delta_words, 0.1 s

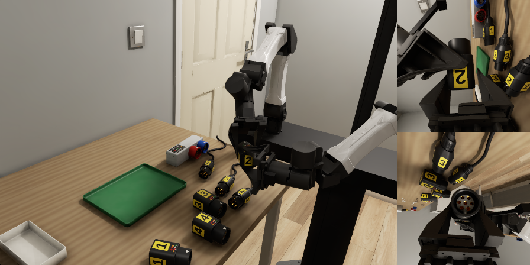R 160 446 838, 5 71 -70, 100 -6 1, 49. L 156 446 814, -87 9 49, 7 100 -5, 59. Camera 1385, 2 41 91, 100 -4 0

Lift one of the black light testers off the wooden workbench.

R down 1 tipaway 0 close 10 L up 4 tipleft 1 close 20
